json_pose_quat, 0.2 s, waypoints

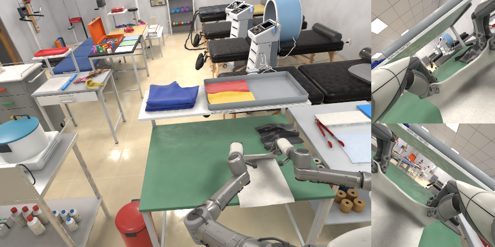R 814 -43 102, 50 7 -86, 85 10 51, 0, tips 17 41 135, 27 56 136, 10 56 137, -11 52 132. L 824 154 104, 50 -11 -86, -84 19 -51, 0, tips 17 -41 135, 26 -55 136, 6 -58 137, -11 -51 132. Base. Camera -148 423 1028, 82 0 -57, -7 -99 -10
{"right": {"position": [0.814, -0.043, 0.102], "rotation": [0.172, 0.639, 0.723, 0.200], "gripper": 0.000, "thumb": [0.017, 0.041, 0.135], "index": [0.027, 0.056, 0.136], "middle": [0.010, 0.056, 0.137], "ring": [-0.011, 0.052, 0.132]}, "left": {"position": [0.824, 0.154, 0.104], "rotation": [0.166, -0.602, 0.753, -0.207], "gripper": 0.000, "thumb": [0.017, -0.041, 0.135], "index": [0.026, -0.055, 0.136], "middle": [0.006, -0.058, 0.137], "ring": [-0.011, -0.051, 0.132]}, "base": [0.000, 0.000, 0.000]}

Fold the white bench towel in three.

{"right": {"position": [0.796, -0.041, 0.090], "rotation": [0.179, 0.637, 0.723, 0.201], "thumb": [0.022, 0.080, 0.116], "index": [0.019, 0.032, 0.125], "middle": [0.006, 0.043, 0.129]}, "left": {"position": [0.807, 0.156, 0.092], "rotation": [0.169, -0.601, 0.752, -0.210], "thumb": [0.022, -0.080, 0.115], "index": [0.019, -0.032, 0.124], "middle": [0.006, -0.043, 0.129], "ring": [-0.011, -0.051, 0.131]}}
